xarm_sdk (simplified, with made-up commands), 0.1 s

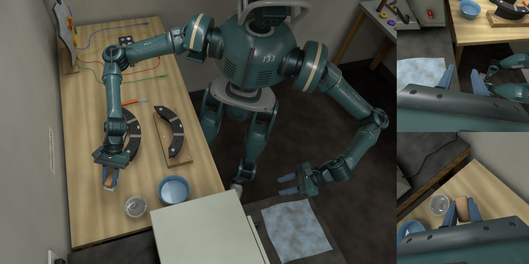R 603 -355 125, 61 6 -79, 9 -100 -1, 24. L 411 241 125, 18 -69 -70, -97 -24 -1, 40. Base. Camera 981 35 1139, -56 -13 -82, -30 95 6
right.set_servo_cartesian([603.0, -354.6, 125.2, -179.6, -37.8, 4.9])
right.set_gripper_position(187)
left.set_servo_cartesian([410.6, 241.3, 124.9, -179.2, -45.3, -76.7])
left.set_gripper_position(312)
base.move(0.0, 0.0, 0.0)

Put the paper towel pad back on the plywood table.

right.set_servo_cartesian([655.4, -358.2, 113.4, -180.3, -38.8, 11.9])
right.set_gripper_position(3)
left.set_servo_cartesian([410.6, 241.3, 125.3, -178.9, -45.3, -76.9])
